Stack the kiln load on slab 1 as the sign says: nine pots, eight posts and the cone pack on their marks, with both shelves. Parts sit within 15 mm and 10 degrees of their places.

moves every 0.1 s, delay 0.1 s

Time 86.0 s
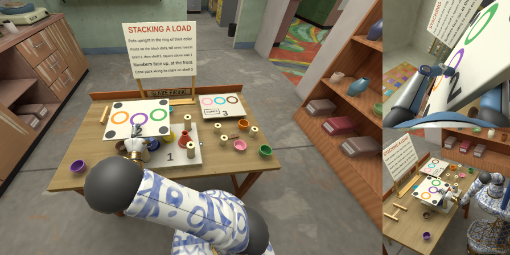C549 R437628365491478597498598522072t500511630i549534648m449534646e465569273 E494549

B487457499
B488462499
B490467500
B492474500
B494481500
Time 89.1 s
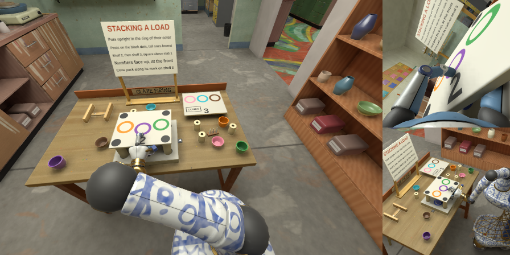C549 R437644365491483598499599517076t500513629i550538648m449537645e459579276 E494549

hold
hold
Rt500496504i502501500m498501500
Rm497502500
Rt500498501i504500500m496500500
Rt500498501
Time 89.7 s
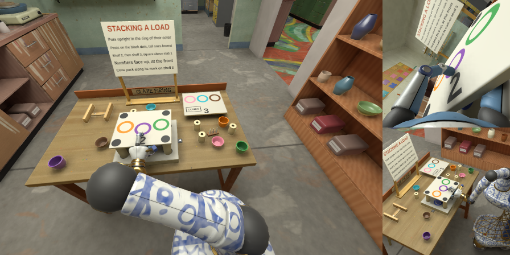C549 R437644365491483598499598517075t500510632i551538648m448538646e459580276 E494549

Rt500498501i503498499m497499500
Rt500498501m498498501
Rt500498501i503498499m499498501
Rt500498501i502498500m500497501
hold
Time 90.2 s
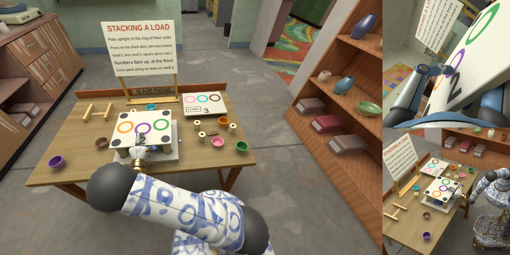C549 R437644365491483598499599517077t500507633i554537647m445537646e459580276 E494549

hold
hold
R501505497t500477512i499498501m498500500
R501510492t500473513i499497501m497500500
R501510484498500500500t500474510m497500499
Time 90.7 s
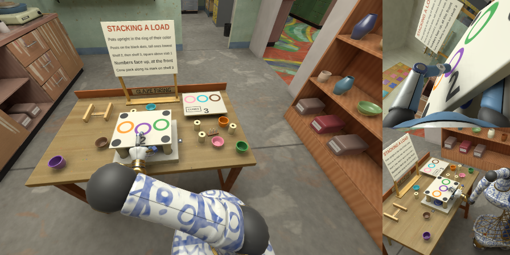C549 R437645364491483598499599517074t500496640i554536647m444536646e458580276 E494549

R502507477t500481504i501498500m498499500
R503503476t500489501i502499499m499498500
R502500486
Rt500499500i502499499
Rm500499500
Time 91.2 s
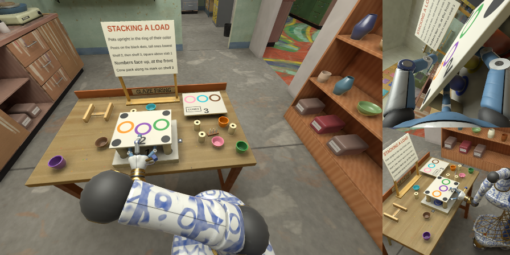C549 R438648355491485598499599515091t500471647i555533647m442535646e458580272 E494549

R500500497
R501500487
R502500476
R503499467
R503497464
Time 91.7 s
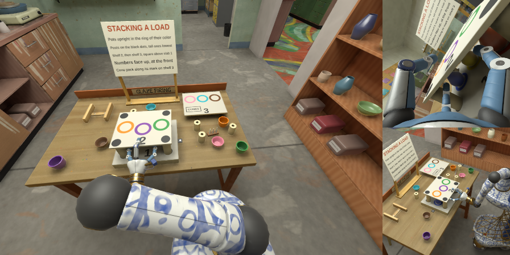C549 R439648346491485598499599515091t500472647i556533647m442534646e458579267 E494549

R503493467
R503487472500501500500
R504479479500502501500
R505475486499504502500
R509477495497508505500
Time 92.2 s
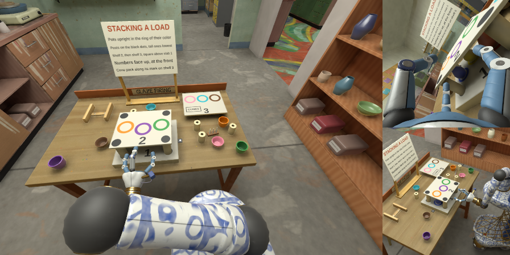C549 R441640333494486599498599514091t500472647i556533647m442534646e463570260 E494549

R514481503495512509500
R518486507493516513500
R519491507491519514500
R518496506490520515500
R517500503490520516500
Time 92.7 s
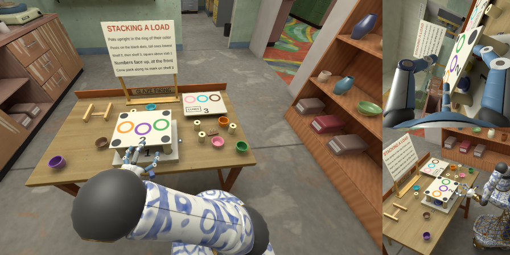C549 R450634335524501597479598504091t500472647i556533647m442534646e471560265 E494549

R514505500489519517500
R511508498489519517500
R507508496489519517500
R504509493489518517500
R500508491489518518500
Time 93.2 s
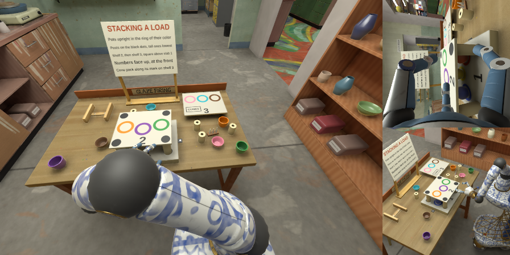C549 R456638334549528583453588498091t500472647i556533647m442534646e475557269 E494549

R496507490488518518500
R492507489488517519500
R488506488489516519500
R484504487489516519500
R479503487488516520500
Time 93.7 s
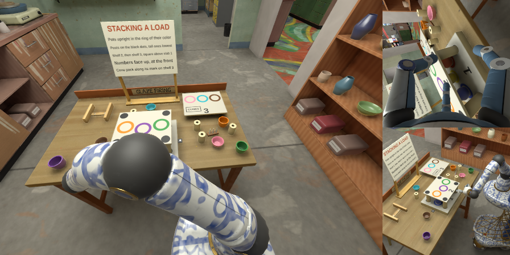C549 R452643327556560557426567502091t500472647i556533647m442534646e479554275 E494549

R476501487488516520500
R473500488489515520500
R469501489489515521500
R465502490489515521500
R463504491489514521500
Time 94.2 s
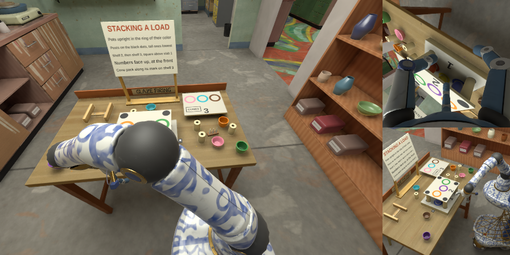C549 R436645319538589525408535517091t500472647i556533647m442534646e482553281 E494549

R462507492490514521500
R462510494490513521500
R464513496491511519500
R470514499493509516500
R477513499495507512500
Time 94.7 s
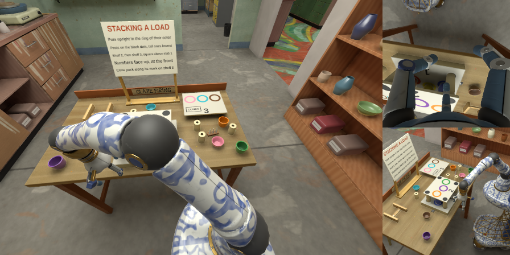C549 R417650315511599505406509533091t500472647i556533647m442534646e481555286 E494549

R484511500496505509500
R490508500497503506500
R496504500
R499502500500500501500
hold
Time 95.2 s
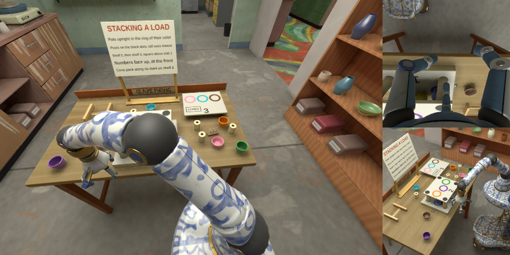C549 R410654315500600500408500539091t500472647i556533647m442534646e480557289 E494549

R501500500
B500501500
B502506500
B506515500
B511526500
B514535500
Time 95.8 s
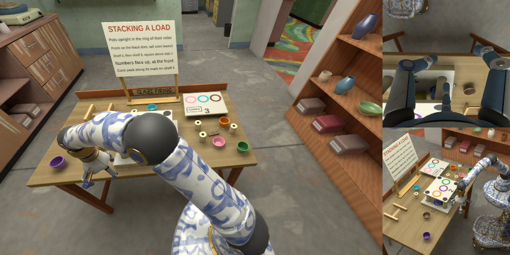C549 R410654315500600500408500539091t500472647i556533647m442534646e480557290 E494549

B517542500
B519549500
B521554500
B522557500
B523558501
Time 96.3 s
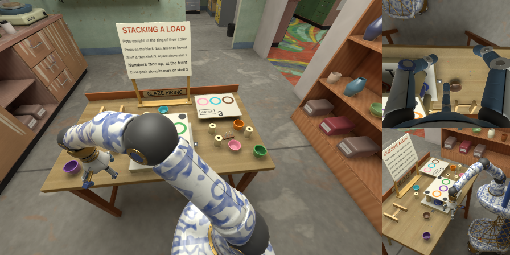C549 R411654315500600500408500539091t500472647i556533647m442534646e477557290 E494549

B523558501
B522556500
B521552500
B519547500
B516540500
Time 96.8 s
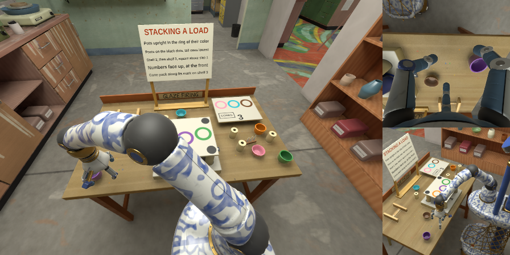C549 R411654315500600500408500539091t500472647i556533647m442534646e481557289 E494549

B512531500
B508522500
B505513500
hold
hold
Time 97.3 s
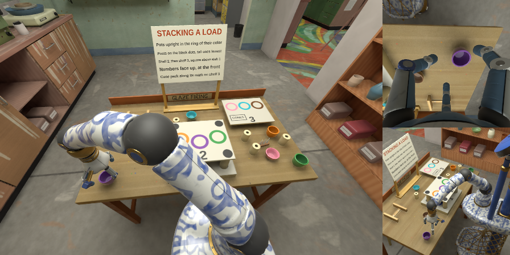C549 R411654315500600500408500539091t500472647i556533647m442534646e481557289 E494549

hold
hold
hold
R494506503t500478500i488493500m514491501
R486513506
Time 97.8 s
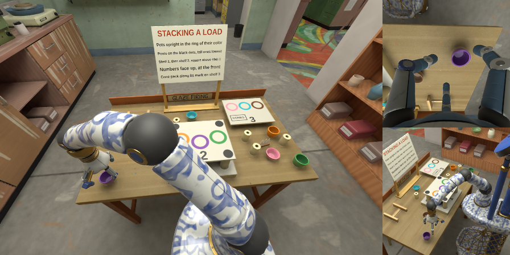C549 R410654315500600500408500539091t500471647i556532647m442534646e479558290 E494549

R478521509t500481499
R475524511m506497500
R478521510i498499500
R483516507
R490509504
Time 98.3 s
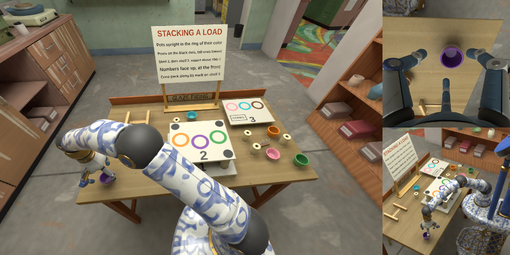C549 R401664319501600500408501539086t500450646i545526647m456525647e471570293 E494549

R494505503
hold
hold
hold
R500505500
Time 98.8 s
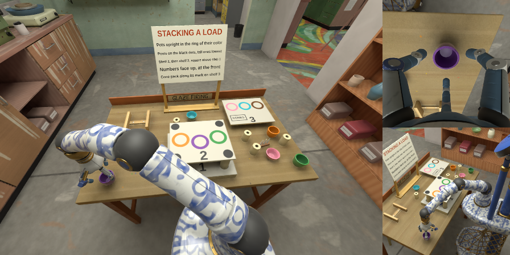C549 R397667321500600500408500539085t500449646i544526647m456525647e468574294 E494549

R499511500
R499517500
R500519500
R500516500
R500512500
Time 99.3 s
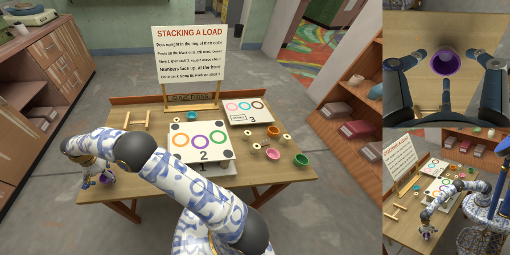C549 R397674321500600500408500539085t500449646i544526647m456525647e467577295 E494549

R500507500
R500504500
hold
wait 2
Rt500506501i495497500m504497500
Rt500511501i490494500m509495500
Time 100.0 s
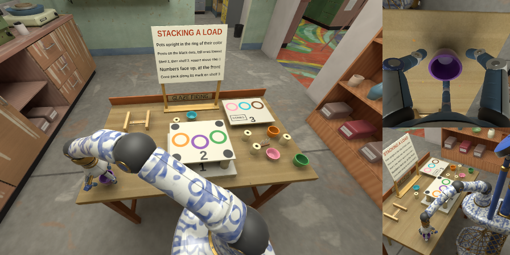C549 R397677321500600500408500539085t500449646i544526647m456525647e466579295 E494549

Rt500512500i490494500m510494500
Rt500512500i490494500m511494500
Rt500506500i490494500m510494500
Ri495497500m502499500
Rt500504499i497499499m504497499
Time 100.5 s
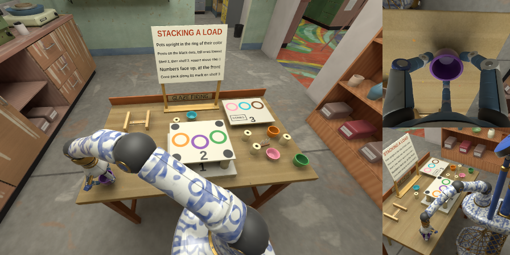C549 R397677321500600500408500539059t500463647i533519647m467520647e466579295 E494549

Rt500509497i492496497m510494496
Rt500514496i486492495m516490494
Rt500515496i484490495m518489494
R501495500t500514496
R501486501m516490495
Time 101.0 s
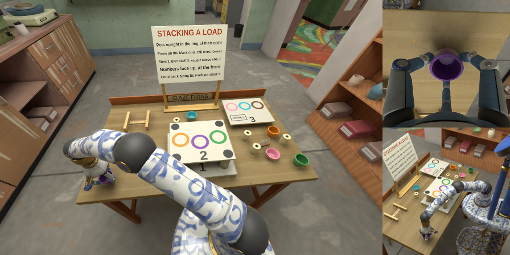C549 R397677321500600500408500539057t500464647i532518647m468519647e466579295 E494549

R507475502i484491495
R516466504
R527463507
R536464510
R542467512
